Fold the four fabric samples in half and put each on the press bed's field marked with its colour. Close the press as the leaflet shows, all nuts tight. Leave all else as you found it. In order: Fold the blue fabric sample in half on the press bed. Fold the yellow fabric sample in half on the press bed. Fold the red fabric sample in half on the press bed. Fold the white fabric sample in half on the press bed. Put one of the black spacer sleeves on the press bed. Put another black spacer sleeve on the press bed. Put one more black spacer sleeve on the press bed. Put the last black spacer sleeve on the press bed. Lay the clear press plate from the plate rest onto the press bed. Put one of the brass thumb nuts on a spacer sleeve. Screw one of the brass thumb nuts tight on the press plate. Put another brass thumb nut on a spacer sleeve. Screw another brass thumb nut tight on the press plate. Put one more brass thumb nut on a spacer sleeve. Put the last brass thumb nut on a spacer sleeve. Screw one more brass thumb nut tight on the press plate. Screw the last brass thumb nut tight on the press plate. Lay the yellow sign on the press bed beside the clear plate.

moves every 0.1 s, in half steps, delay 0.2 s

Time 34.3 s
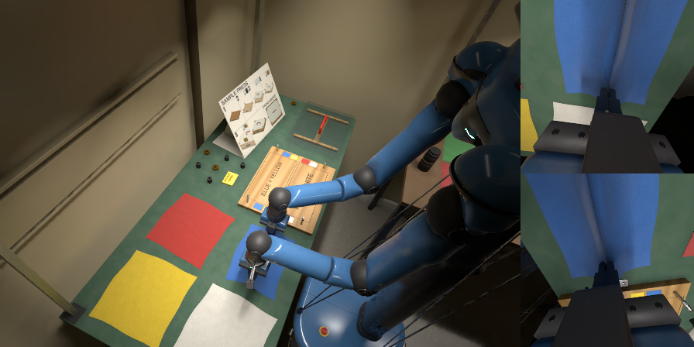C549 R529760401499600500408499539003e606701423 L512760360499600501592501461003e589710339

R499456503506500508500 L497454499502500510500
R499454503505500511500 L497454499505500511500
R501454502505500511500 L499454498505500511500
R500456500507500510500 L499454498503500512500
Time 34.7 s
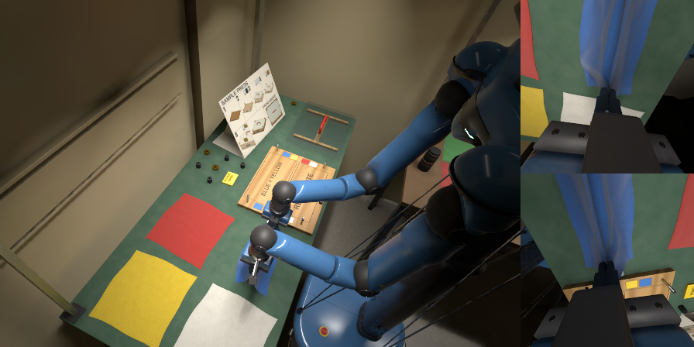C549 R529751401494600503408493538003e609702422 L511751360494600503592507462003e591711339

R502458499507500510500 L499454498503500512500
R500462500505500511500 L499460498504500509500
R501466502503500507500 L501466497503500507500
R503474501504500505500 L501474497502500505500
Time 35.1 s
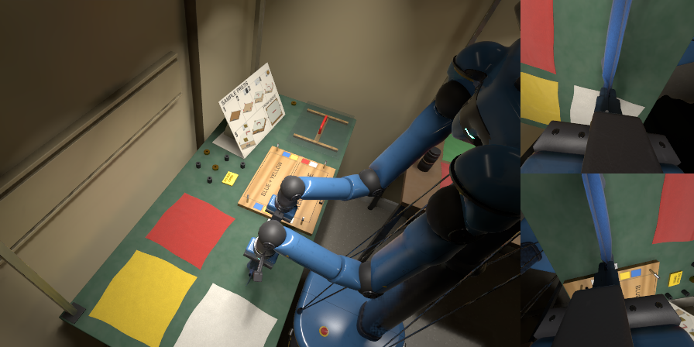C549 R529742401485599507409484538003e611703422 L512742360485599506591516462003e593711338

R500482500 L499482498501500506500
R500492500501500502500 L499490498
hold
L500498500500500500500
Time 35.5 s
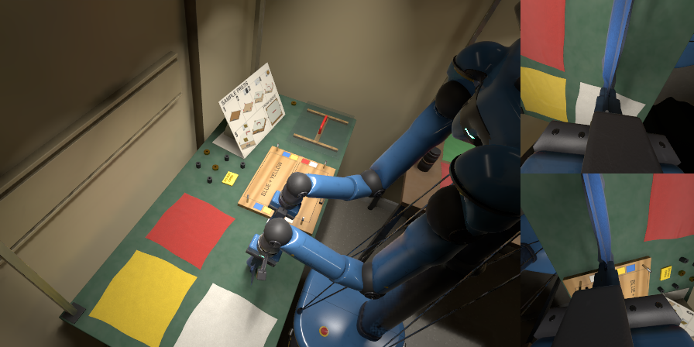C549 R529736401481598508410480537003e611703422 L512737360481598508590521462003e594711338

hold
L499500498
hold
hold
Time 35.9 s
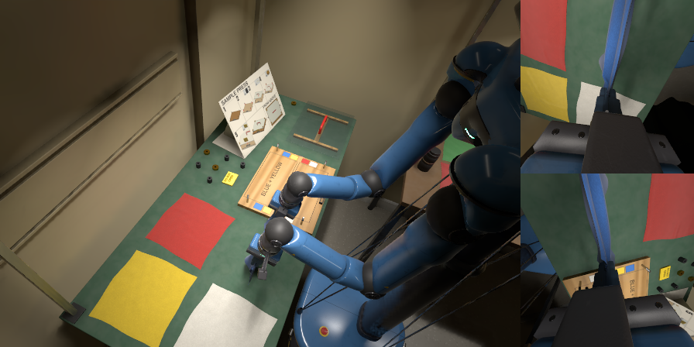C549 R529736401481598508410479537003e612704422 L512736360481598508590521462003e594711338

hold
hold
hold
hold
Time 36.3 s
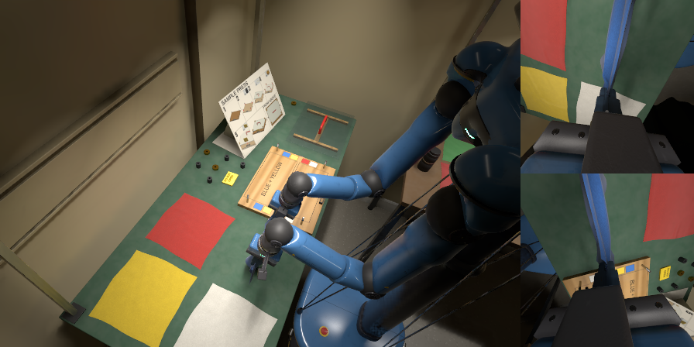C549 R529736401481598508410479537003e611704422 L512736360481598508590521462003e594711338

R499490513503502503500 L497490512502500504500
R497480528503502507500 L494478527503500507500
R495470539505500511500 L493468538503500512500
R494462551506500515500 L491460550505500515500
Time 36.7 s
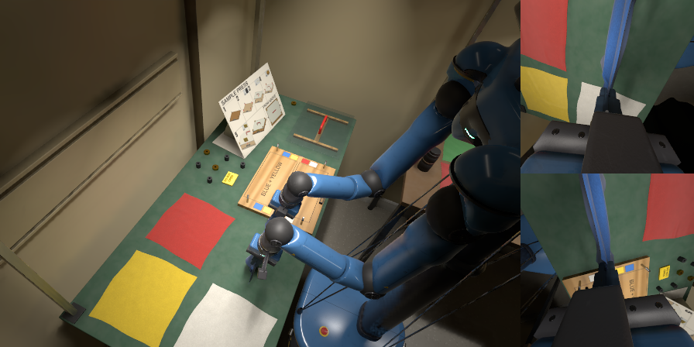C549 R528734404479597510410477538003e612704422 L511734362479597510590523463003e594711338

R492458560507502516500 L489456559507502516500
R492458567508502518500 L488458567508502518500
R493468573508502518500 L488468573508500518500
R494480577509502516500 L490478577506500519500
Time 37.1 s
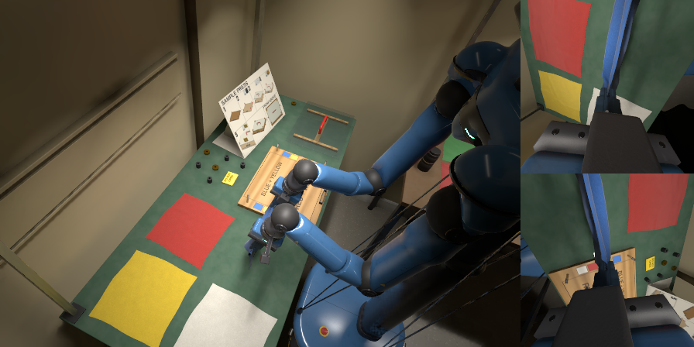C549 R527727415468594514414466537003e616706426 L509727373469594514586534463003e592711340

R497490578507502510500 L493488579504502514500
R500496579503500507500 L498496580503500507500
R502500580 L500498579
R502500580503500503500 L501498578502500504500
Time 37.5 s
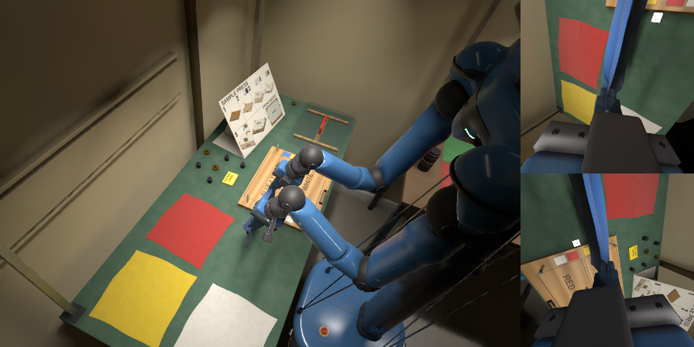C549 R526723433459589518418455536003e620708431 L508723392459589518582545464003e590710344

R504500579 L504498579
R507498580503502503500 L504498579502500504500
R509498579 L504498579502500504500
R506498578502500504500 L506500578502500504500
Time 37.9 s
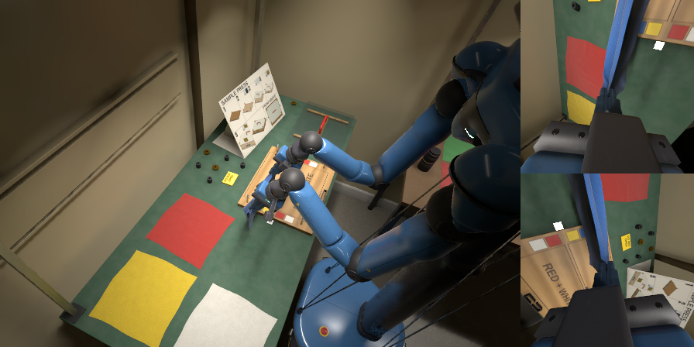C549 R527723449457588519419453535003e623708436 L508723408457589518581546465003e586708351

R504498579502500504500 L503500577502500504500
R504500579503500503500 L503500577502500504500
R502498580503502503500 L501498578502500504500
R500498581503502503500 L500498579502500504500
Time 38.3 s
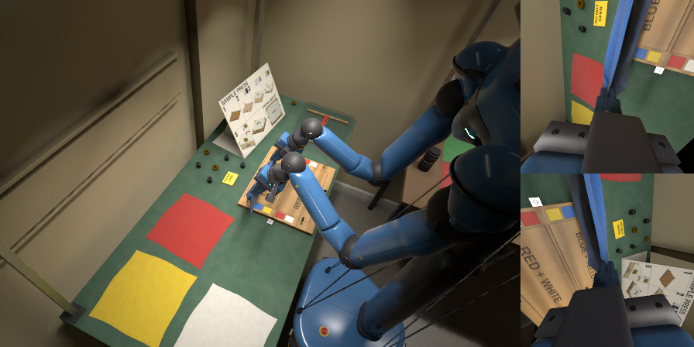C549 R528723466455587519420451535003e623708440 L509723425455587520580549465003e582706360

R498498580502500504500 L497498578502500504500
R493500579502500504500 L494500577502500504500
R488502577503500503500 L487502575502500504500
R483508575503502503500 L482508573
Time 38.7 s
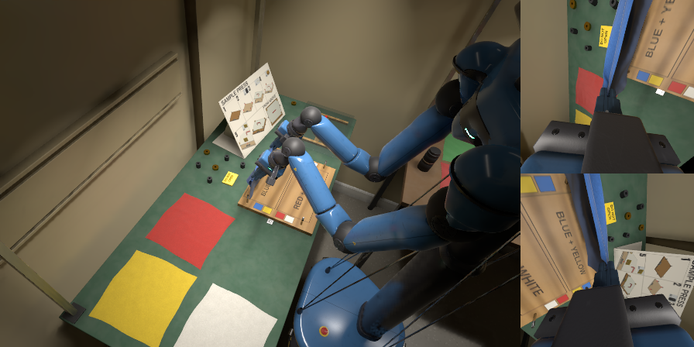C549 R527723486453586520422448534003e621707445 L509723445453586521579552466003e579701371

R479524566 L479526566499500503500
R477540556 L476542554
R478546545 L479546542
R482542534 L483542531
